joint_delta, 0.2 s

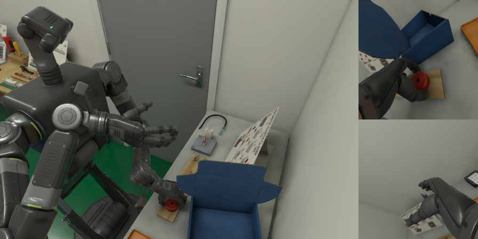R joints 79 36 -47 135 -141 82 -33, 424 -19 565, 40 90 -13, 90 -42 -14, 96, tips 15 -12 123, 21 106 124, 4 106 125, -13 107 122, -28 104 102. L joints 19 6 -53 98 -20 -93 71, 418 31 30, 6 3 -100, -92 -37 -7, 66, tips 15 -7 124, 24 -87 125, 6 -88 125, -10 -40 66, -21 -39 60. Torso joints 385. Base. Camera 678 -413 962, -34 67 -66, 89 45 0

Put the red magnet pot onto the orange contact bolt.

Rt500500500 L500500500500500500500488t500494500i500506500m500504500r500500500l500500500 B500500500
